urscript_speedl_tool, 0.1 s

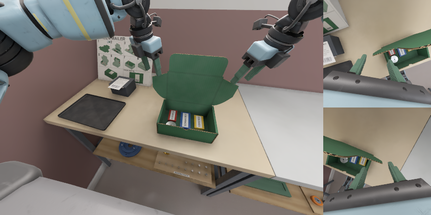R 287 198 346, -10 97 22, 92 1 38, 62. L -36 200 417, 17 97 17, 68 0 -73, 60. Base. Head 12 45. Camera 435, 0 71 71, 100 0 0

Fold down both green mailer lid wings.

speedl(in_tool([0.003, 0.013, 0.151, 0.01, 0.06, 0.05]), a=5) # right
rq_move(112) # right
speedl(in_tool([0.016, 0.000, 0.159, 0.00, 0.00, 0.00]), a=5) # left
rq_move(116) # left
set_base([0.000, 0.000, 0.00])
set_head([0.00, 0.00])
